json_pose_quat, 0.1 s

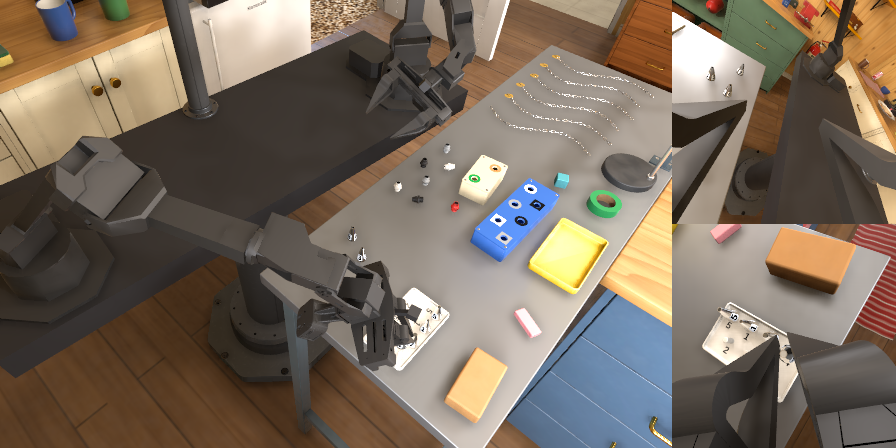R 602 -103 930, 35 43 -83, 75 -66 -2, 9. L 295 136 1027, -9 -90 -42, -94 -6 33, 66. Camera 773 -408 1582, -48 43 -77, 65 76 2
{"right": {"position": [0.602, -0.103, 0.930], "rotation": [0.129, -0.872, -0.394, -0.260], "gripper": 0.009}, "left": {"position": [0.295, 0.136, 1.027], "rotation": [0.461, 0.670, -0.510, 0.282], "gripper": 0.066}}

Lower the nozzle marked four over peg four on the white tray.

{"right": {"position": [0.603, -0.103, 0.924], "rotation": [0.129, -0.872, -0.396, -0.259], "gripper": 0.007}, "left": {"rotation": [0.461, 0.670, -0.509, 0.282]}}
